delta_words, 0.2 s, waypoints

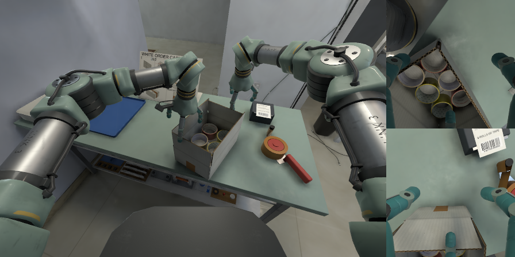R 213 422 593, 16 97 21, 41 13 -90, 98, tips 0 -58 147, 50 29 147, -49 28 147. L -40 430 434, -11 99 8, -80 -14 59, 130, tips 0 74 147, 63 -37 147, -63 -37 146. Base. Head 0 46. Camera 633, 0 72 69, 100 0 0

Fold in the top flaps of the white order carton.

R left 34 down 40 near 48 tipnear 3 tipleft 3 open 2t500500500i500500500m497502500 L right 29 down 18 away 37 ccw 1 open 1t500500500i500500500m500500500 B500500500 E501500
